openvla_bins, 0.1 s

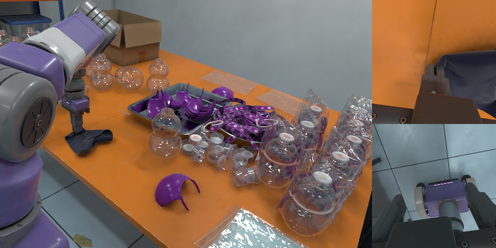R 11 358 101, -12 86 50, -62 34 -71, 94. L -388 14 970, -12 86 50, 78 39 -50, 2. Camera 1290, 12 -86 -50

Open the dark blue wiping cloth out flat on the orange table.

128 128 128 128 128 128 255 127 128 129 128 128 128 61
